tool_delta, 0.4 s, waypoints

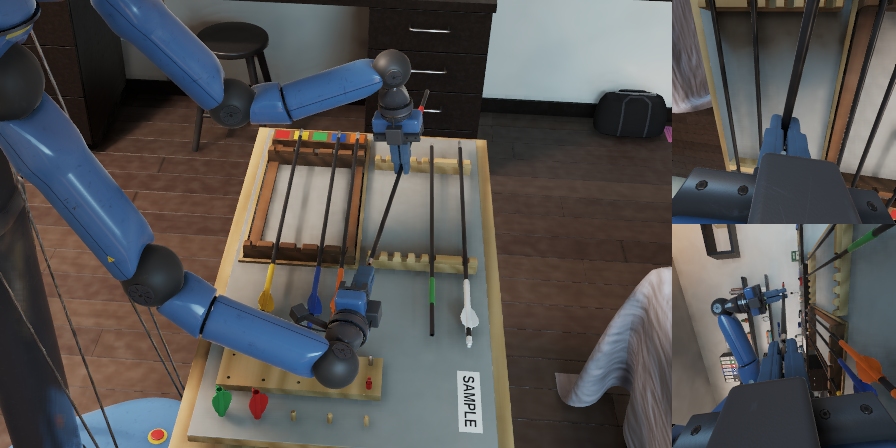R 67 1054 1224, 24 0 97, 10 99 -2, 8. L 153 1055 1576, 15 99 -3, -96 15 23, 8. Base. Camera 1229, 1 61 79, 100 -1 0

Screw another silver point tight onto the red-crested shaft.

R500500507500500479493 L500500499500500500492 B500500500
